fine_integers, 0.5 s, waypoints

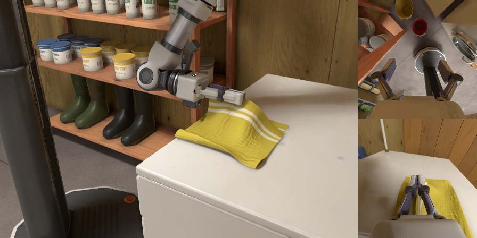R 448 -406 918, 77 -63 -7, -62 -77 15, 2. L 564 248 986, 0 0 -100, 0 -100 0, 96. Camera 214 -1146 1252, 12 89 -44, 99 -16 -4
44777,-40569,91774,18965,-5204,16698,171,56395,24775,98647,-31404,-2,25,9600

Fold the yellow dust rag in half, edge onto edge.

45222,-40068,91866,19256,-4663,16788,36,56395,24752,98653,-31397,-6,23,9600
